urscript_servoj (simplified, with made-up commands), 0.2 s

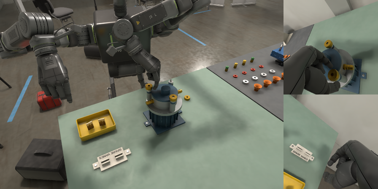R joints 118 50 -79 95 -95 82 -148, 565 -221 1049, 0 1 -100, 97 26 0, 7, tips 15 31 124, 15 63 125, 6 44 74, -10 40 66, -22 39 60. L joints 137 11 -108 99 97 -101 131, 481 52 983, 1 0 -100, -61 -79 0, 21, tips 15 -22 125, 15 -72 126, 6 -43 74, -10 -40 66, -21 -39 60. Torso joints 176. Base. Camera 1037 -51 1417, -76 10 -65, 17 98 -5
right: servoj([2.0651, 0.8697, -1.3827, 1.6647, -1.6563, 1.4266, -2.5808])
right: rq_move(236)
right: set_thumb([0.015, 0.031, 0.124])
right: set_index([0.015, 0.063, 0.125])
right: set_middle([0.006, 0.044, 0.074])
right: set_ring([-0.010, 0.040, 0.066])
right: set_little([-0.022, 0.039, 0.060])
left: servoj([2.3905, 0.1926, -1.8912, 1.7290, 1.6936, -1.7588, 2.2864])
left: rq_move(200)
left: set_thumb([0.015, -0.022, 0.125])
left: set_index([0.015, -0.072, 0.126])
left: set_middle([0.006, -0.043, 0.074])
left: set_ring([-0.010, -0.040, 0.066])
left: set_little([-0.021, -0.039, 0.060])
set_torso([0.176])
set_base([0.000, 0.000, 0.0000])

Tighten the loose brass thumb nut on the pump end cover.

right: servoj([2.0641, 0.8699, -1.3830, 1.6658, -1.6566, 1.4256, -2.5799])
right: set_thumb([0.014, 0.031, 0.125])
right: set_middle([0.006, 0.043, 0.073])
right: set_little([-0.021, 0.039, 0.060])
left: servoj([2.4074, 0.0425, -2.0161, 1.4773, 1.9797, -1.8742, 2.6115])
left: set_thumb([0.016, -0.021, 0.125])
left: set_middle([0.006, -0.043, 0.073])
left: set_little([-0.021, -0.040, 0.060])
set_base([0.000, 0.000, 0.0001])
